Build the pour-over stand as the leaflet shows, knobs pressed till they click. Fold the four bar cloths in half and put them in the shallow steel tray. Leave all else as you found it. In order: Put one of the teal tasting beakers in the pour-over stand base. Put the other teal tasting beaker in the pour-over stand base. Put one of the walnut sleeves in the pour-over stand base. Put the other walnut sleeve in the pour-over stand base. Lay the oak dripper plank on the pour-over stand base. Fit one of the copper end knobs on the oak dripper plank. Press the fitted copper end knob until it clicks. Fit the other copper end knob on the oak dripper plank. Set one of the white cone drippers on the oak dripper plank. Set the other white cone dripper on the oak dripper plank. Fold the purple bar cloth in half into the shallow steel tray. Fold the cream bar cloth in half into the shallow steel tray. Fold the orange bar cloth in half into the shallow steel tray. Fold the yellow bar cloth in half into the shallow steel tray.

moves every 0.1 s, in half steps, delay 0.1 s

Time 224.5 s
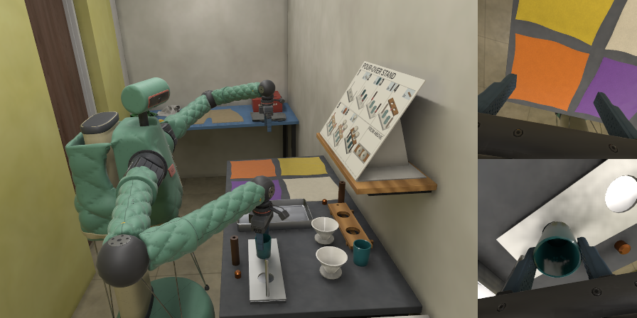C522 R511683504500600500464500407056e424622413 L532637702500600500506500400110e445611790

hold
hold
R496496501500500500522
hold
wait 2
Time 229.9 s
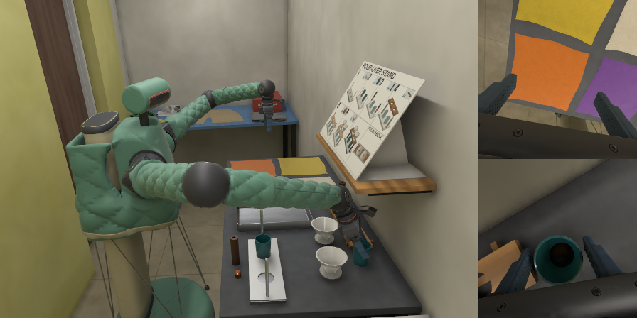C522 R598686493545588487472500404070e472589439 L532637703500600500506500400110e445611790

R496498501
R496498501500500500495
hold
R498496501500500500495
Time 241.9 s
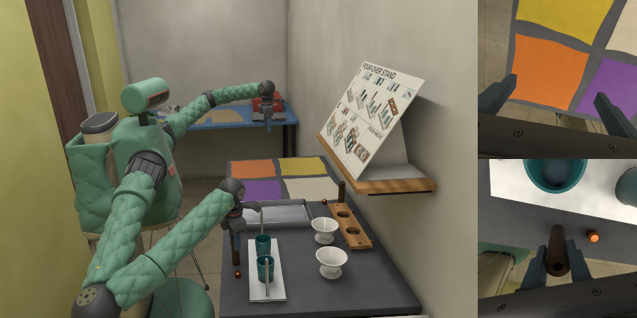C522 R487680499499600500540501409027e401659413 L532637702500600500506500400110e445611790

hold
hold
R498498501500500500493
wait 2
R498488501
R498476501499500498500
R500454500
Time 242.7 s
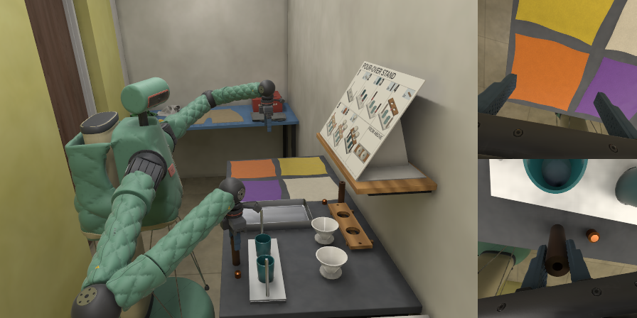C522 R487680499499600500540501409025e401658413 L532637702500600500506500400110e445611790

R503432497
R509414489
R512408479
R515408468
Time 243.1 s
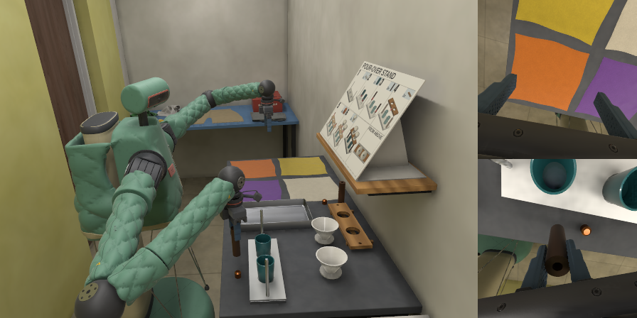C522 R488668498500600500540500409025e405654412 L532637702500600500506500400110e445611790

R517408461
R516412459
R517414456
R515438463e507456496
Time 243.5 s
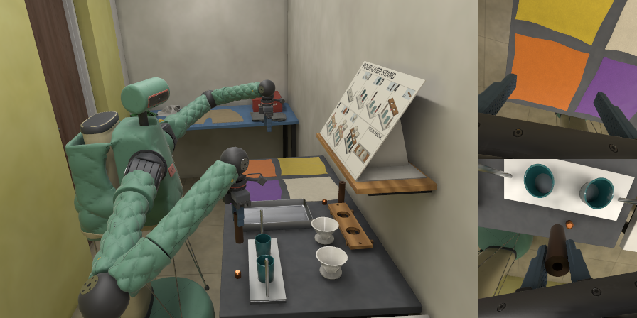C522 R491649490500600500540500409025e409647411 L532637702500600500506500400110e445611790

R515460468e499458496
R513472470e494464496
R513472470e495464497
R518476465e495468497
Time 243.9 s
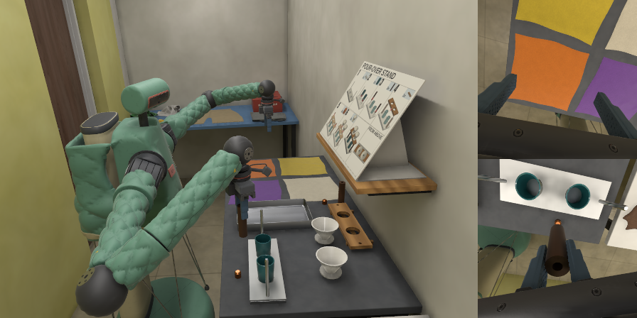C522 R495640483500600500540500409025e408641411 L532637702500600500506500400110e445611790

R525484454e497478499
R530492444e495486497
R537492433e497486499
R542494423e502488499
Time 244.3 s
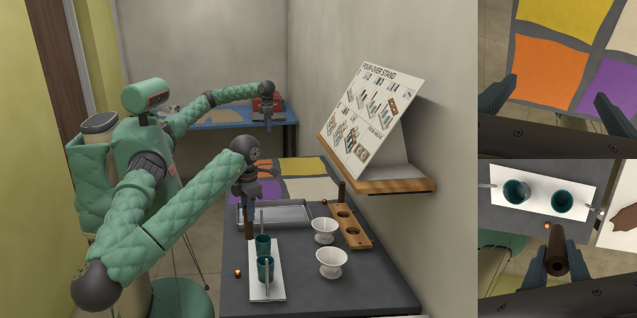C522 R500637473500600501540501409025e406637410 L532638702500600500506500400110e445611790

R540496424e506488500
R536498431
R527502453
R513508477
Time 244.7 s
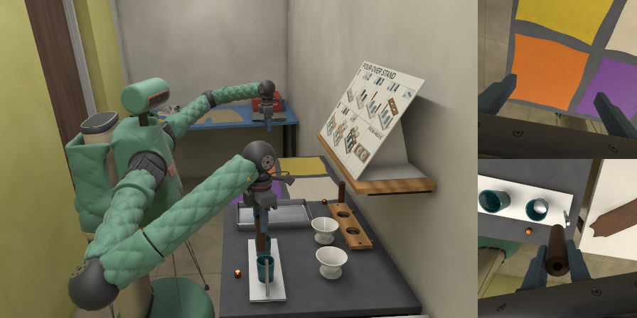C522 R509636458500600501540501409025e406636410 L532637702500600500506500400110e445611790

R502508493
R498502501
R497498503
hold
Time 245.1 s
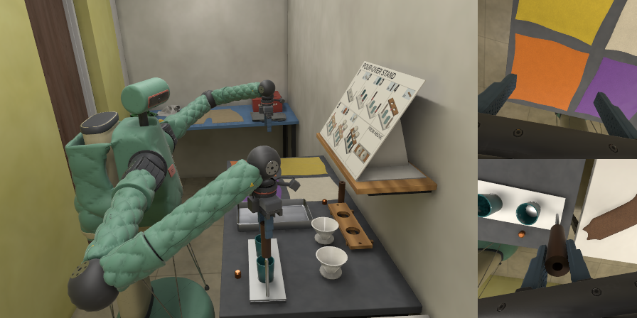C522 R511638454500600500540500408025e405637410 L532637702500600500506500400110e445611790

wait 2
R499498503
R499500503
R496504501
R496506501
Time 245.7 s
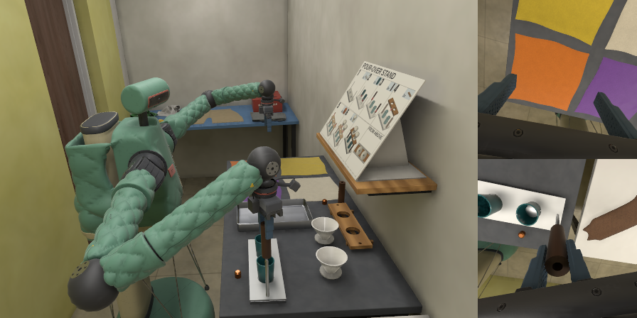C522 R511639454500600500540500409025e405637410 L532637702500600500506500400110e445611790

R496508501
R499508503
R499508503
R498506501
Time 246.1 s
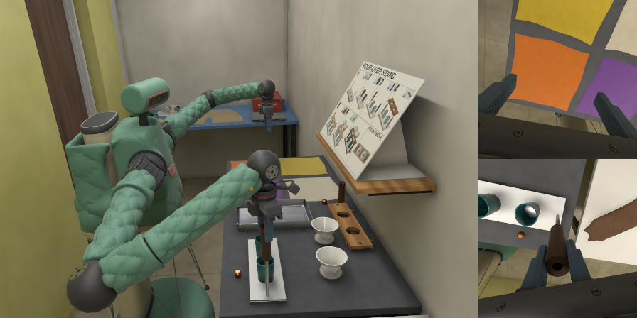C522 R511641454500600500540500409025e404638410 L532637702500600500506500400110e445611790

R498506501
R498504501
R497502503
hold
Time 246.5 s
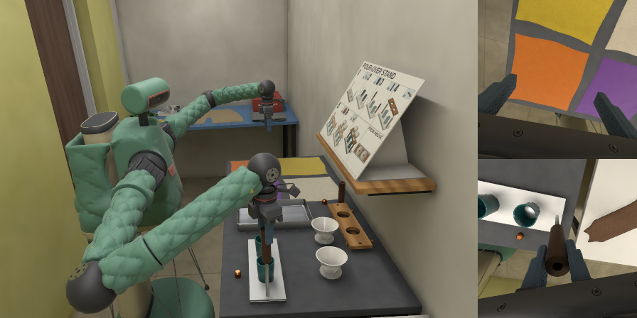C522 R511643454500600500540500409025e404638410 L532637702500600500506500400110e445611790

hold
R498500501
R498506501
R498516501
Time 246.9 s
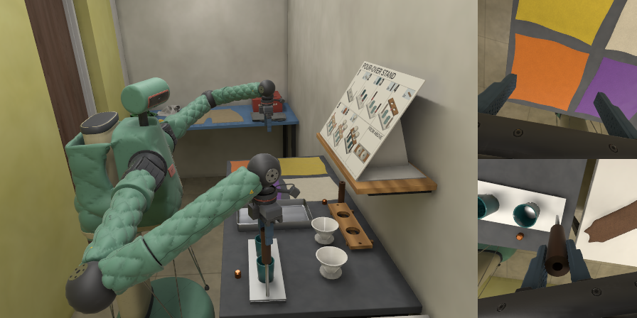C522 R511644454500600500540500409025e404638410 L532637702500600500506500400110e445611790

R497524503
R497534503
R499538503
R498542501
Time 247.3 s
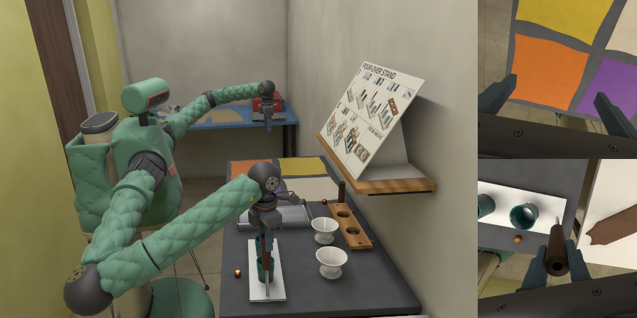C522 R511650454500600500540500408025e402640410 L532637702500600500506500400110e445611790

R498540501
R497540503
R497540503
R497542503
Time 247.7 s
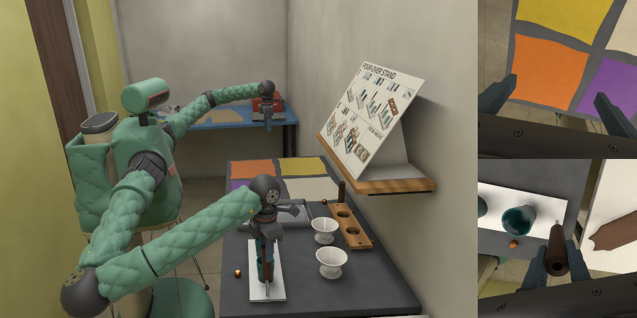C522 R511659454500600500540500408025e399643411 L532637702500600500506500400110e445611790

R498540501
R498540501
R499540503
R499536503e503512501
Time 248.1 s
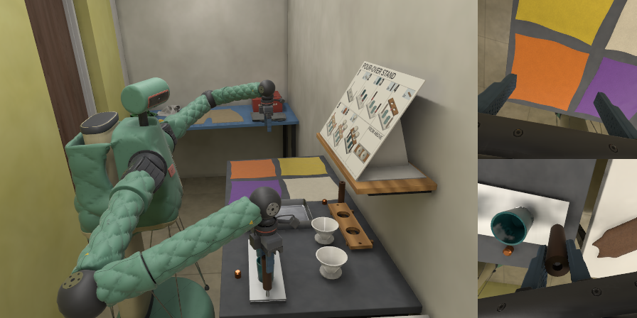C522 R511669454500600500540500409025e397645411 L532637702500600500506500400110e445611790

R498530501e503514501
R496520501
R496510501
R499502503
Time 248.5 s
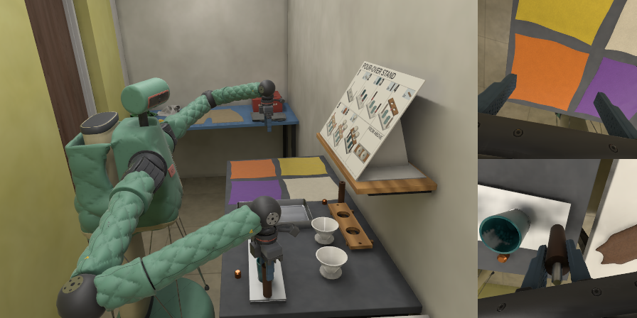C522 R511675454500600500540500409025e396648411 L532637702500600500506500400110e445611790

hold
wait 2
R498496501500500500525
hold
hold
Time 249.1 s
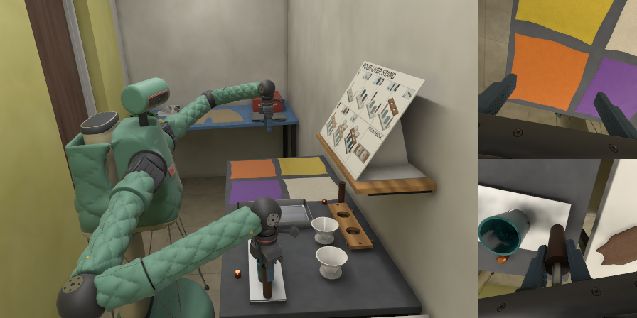C522 R511676454500600500540500409025e396648411 L532637702500600500506500400110e445611790

hold
hold
hold
hold
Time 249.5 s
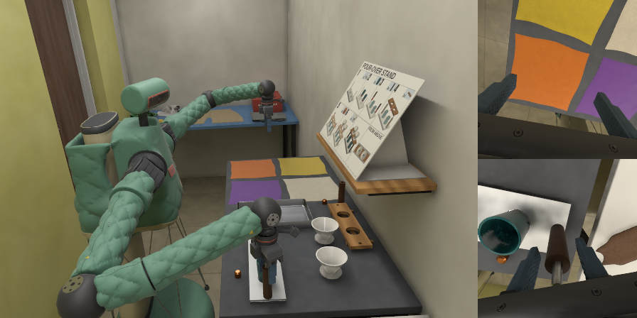C522 R511675454500600500540500409050e396648411 L532637702500600500506500400110e445611790

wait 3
R497488503
R497476503
R498456501
R498438501
